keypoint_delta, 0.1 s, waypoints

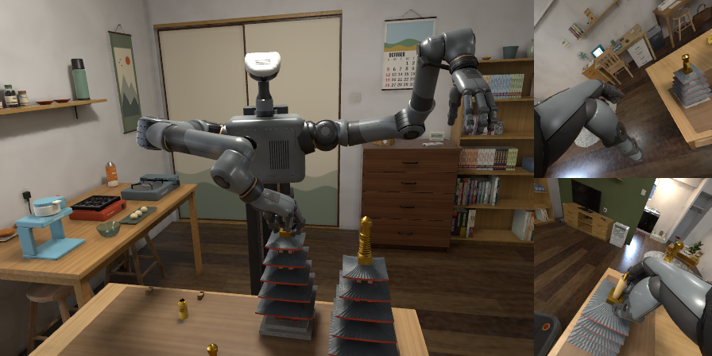R 29 383 857, 11 95 30, 98 -5 -20, 30, tips 17 24 123, 26 71 125, 6 71 124, -14 43 56. L 480 136 892, -1 100 0, 2 0 100, 96, tips 17 13 122, 29 -106 123, 6 -107 125, -18 -107 121. Base. Camera 681, -1 28 96, 100 4 0

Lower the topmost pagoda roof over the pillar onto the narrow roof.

R480481473494501501506500499t500495500i500503500m500503500r500498504 L499499500502501500502501500 B500500500
